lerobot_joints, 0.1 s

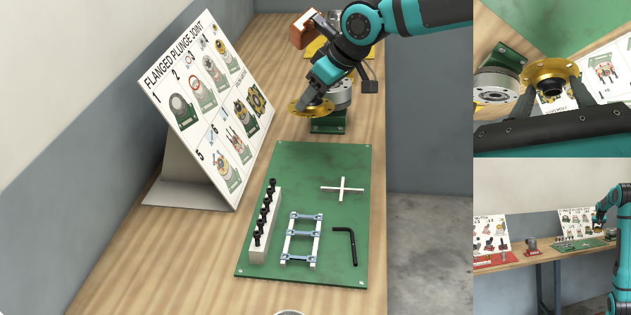R joints 32 -1 108 1 38 0, 653 -374 923, 47 -29 -83, 54 84 1, 61. Camera 655 687 1427, 13 -85 -51, -99 -11 -8
{"j1.pos": 32.4, "j2.pos": -0.7, "j3.pos": 108.5, "j4.pos": 0.7, "j5.pos": 38.2, "j6.pos": -0.4, "grip.pos": 55}

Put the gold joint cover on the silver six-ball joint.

{"j1.pos": 37.7, "j2.pos": 0.6, "j3.pos": 104.8, "j4.pos": -0.6, "j5.pos": 40.1, "j6.pos": 1.6, "grip.pos": 46}
